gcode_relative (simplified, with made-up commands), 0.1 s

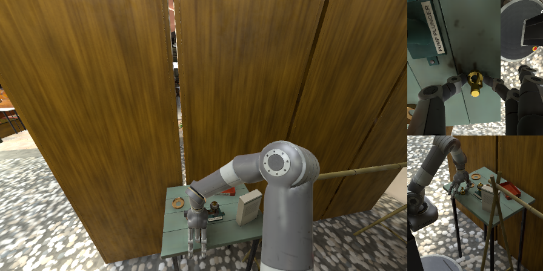R 465 105 26, 0 0 -100, -99 16 0, 35, tips 0 -30 176, 30 101 174, 0 28 178, -30 98 175. Base. Camera 32 143 776, 90 -14 -42, -15 -99 0

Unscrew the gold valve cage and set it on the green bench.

G91 G1 X0.1 Y-0.3 Z14.5 A0.0 B0.0 C0.0 S50.1
M100 (thumb) 0.0 -4.0 0.0
M100 (index) 0.0 7.6 -4.8
M100 (middle) 0.0 4.1 0.0
M100 (ring) 0.0 7.6 -4.6
